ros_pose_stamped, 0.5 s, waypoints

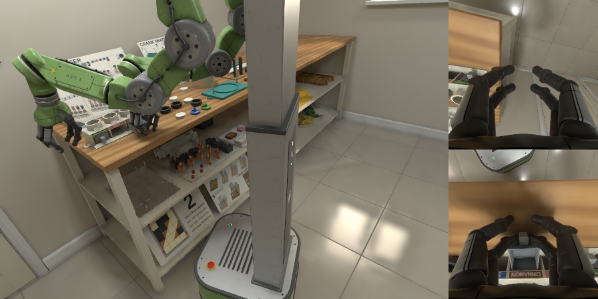R 410 1 873, 7 -2 -100, 34 94 1, 27, tips 18 -22 147, 18 21 147, -18 14 145, -18 -13 145. L 505 281 958, 21 -4 -98, 18 98 0, 29, tips 18 22 147, 18 -23 147, -18 -21 146, -18 21 146. Base. Camera -269 740 1333, 36 -77 -53, -93 -36 -9
right_pose: {position: {x: 0.4104, y: 0.0009, z: 0.8729}, orientation: {x: 0.172, y: 0.984, z: -0.003, w: 0.036}}
right_gripper: {position: 0.0266}
right_thumb: {thumb_x: 0.0184, thumb_y: -0.0217, thumb_z: 0.1468}
right_index: {index_x: 0.0184, index_y: 0.0210, index_z: 0.1466}
right_middle: {middle_x: -0.0184, middle_y: 0.0135, middle_z: 0.1450}
right_ring: {ring_x: -0.0184, ring_y: -0.0131, ring_z: 0.1449}
left_pose: {position: {x: 0.5045, y: 0.2814, z: 0.9577}, orientation: {x: 0.088, y: 0.990, z: -0.011, w: 0.108}}
left_gripper: {position: 0.0289}
left_thumb: {thumb_x: 0.0178, thumb_y: 0.0224, thumb_z: 0.1471}
left_index: {index_x: 0.0184, index_y: -0.0226, index_z: 0.1470}
left_middle: {middle_x: -0.0184, middle_y: -0.0213, middle_z: 0.1464}
left_ring: {ring_x: -0.0184, ring_y: 0.0213, ring_z: 0.1463}
base: {forward: 0.0000, left: 0.0000, turn_left: 0.000}

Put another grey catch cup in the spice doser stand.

right_pose: {position: {x: 0.4747, y: -0.0233, z: 0.8716}, orientation: {x: 0.172, y: 0.984, z: -0.003, w: 0.043}}
right_gripper: {position: 0.0267}
right_index: {index_x: 0.0184, index_y: 0.0215, index_z: 0.1471}
right_middle: {middle_x: -0.0184, middle_y: -0.0014, middle_z: 0.1391}
right_ring: {ring_x: -0.0184, ring_y: 0.0016, ring_z: 0.1391}
left_pose: {position: {x: 0.5052, y: 0.2815, z: 0.9572}, orientation: {x: 0.088, y: 0.990, z: -0.011, w: 0.107}}
left_gripper: {position: 0.0286}
left_thumb: {thumb_x: 0.0185, thumb_y: 0.0220, thumb_z: 0.1472}
left_index: {index_x: 0.0184, index_y: -0.0221, index_z: 0.1470}
left_middle: {middle_x: -0.0184, middle_y: -0.0212, middle_z: 0.1465}
left_ring: {ring_x: -0.0184, ring_y: 0.0218, ring_z: 0.1464}
